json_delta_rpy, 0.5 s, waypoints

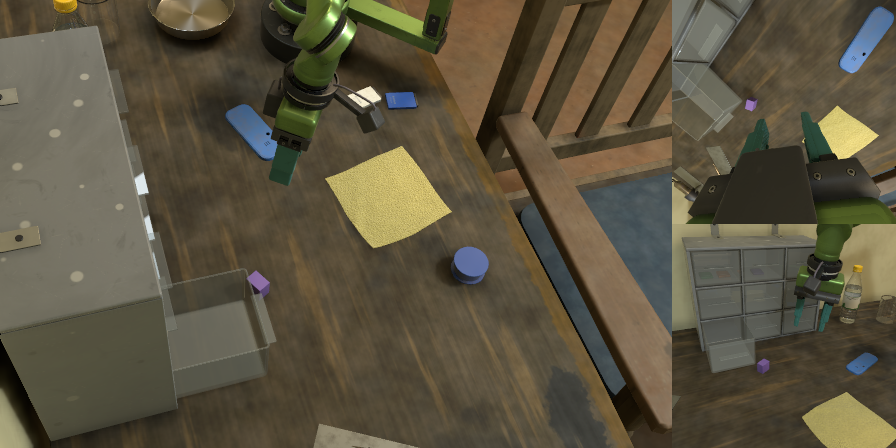R 391 164 167, 14 -9 -99, -97 -22 -11, 48. Camera 1041 468 1061, -54 -18 -82, -45 89 10

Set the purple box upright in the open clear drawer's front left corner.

{"arm": {"position": {"x": 41.3, "y": 16.5, "z": -34.7}, "rotation": {"roll": -8.1, "pitch": 0.0, "yaw": 33.3}}}
